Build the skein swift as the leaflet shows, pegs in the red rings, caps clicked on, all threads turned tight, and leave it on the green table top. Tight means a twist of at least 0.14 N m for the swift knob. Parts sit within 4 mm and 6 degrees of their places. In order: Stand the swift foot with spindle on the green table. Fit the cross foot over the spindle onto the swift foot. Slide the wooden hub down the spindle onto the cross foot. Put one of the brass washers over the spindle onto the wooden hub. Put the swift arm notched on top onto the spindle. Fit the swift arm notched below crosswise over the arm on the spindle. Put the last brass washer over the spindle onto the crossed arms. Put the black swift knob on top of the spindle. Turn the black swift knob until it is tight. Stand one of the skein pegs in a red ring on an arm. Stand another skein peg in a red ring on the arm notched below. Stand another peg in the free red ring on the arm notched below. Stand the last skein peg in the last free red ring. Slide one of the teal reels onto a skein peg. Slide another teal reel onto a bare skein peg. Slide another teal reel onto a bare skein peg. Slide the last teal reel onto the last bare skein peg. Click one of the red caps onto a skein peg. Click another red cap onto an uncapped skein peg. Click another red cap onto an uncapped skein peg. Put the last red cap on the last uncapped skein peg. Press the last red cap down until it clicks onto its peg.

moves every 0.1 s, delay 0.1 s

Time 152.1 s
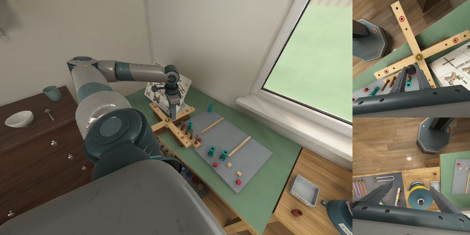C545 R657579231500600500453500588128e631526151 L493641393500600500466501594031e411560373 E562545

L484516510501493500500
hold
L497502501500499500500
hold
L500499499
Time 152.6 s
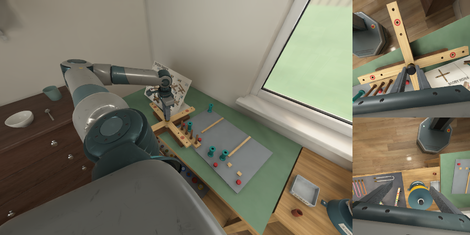C545 R657579231500600500453500588128e630526151 L485648398500600500455500589031e407561370 E562545

hold
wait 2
L500498499
L501498499
hold
hold
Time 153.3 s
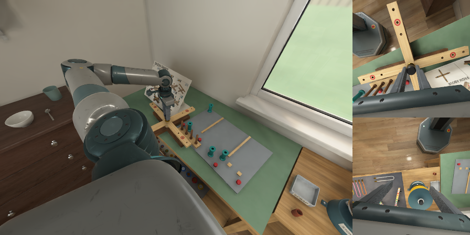C545 R657579231500600500453500588128e630526151 L485648398500600500455500589031e407561371 E562545

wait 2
L499501499
L499503499
L499505499
L500505499
L500506499
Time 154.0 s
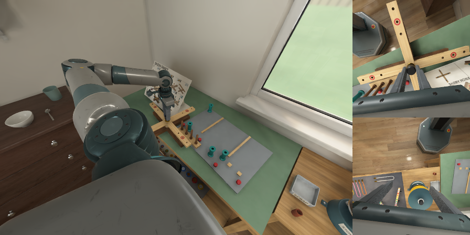C545 R657579231500600500453500588128e630526151 L485649399500600500455500589031e408561371 E562545

L500505499
L500504498
hold
hold
hold
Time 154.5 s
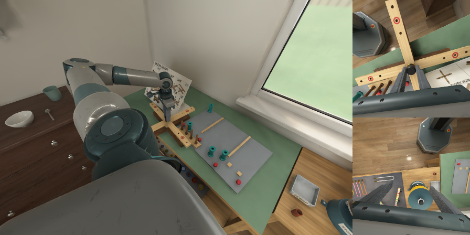C545 R657579231500600500453500588128e630526151 L486651399500600500455500589031e408561372 E562545

hold
L500499499500522500500
L500499499500543500500e501500501
L500499499500561500500
L500499499500567499500
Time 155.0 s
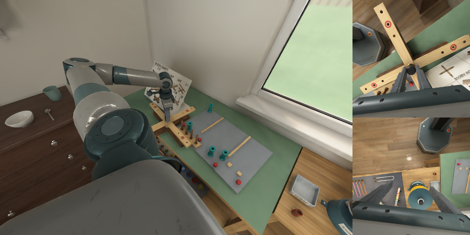C545 R657579231500600500453500588128e631526151 L486651399500600500480500598031e409560372 E562545

L500499499500570499500e502499501
L500499499500568500500
L500499499500556500500
L500499499500542500500
L500499498500530499500
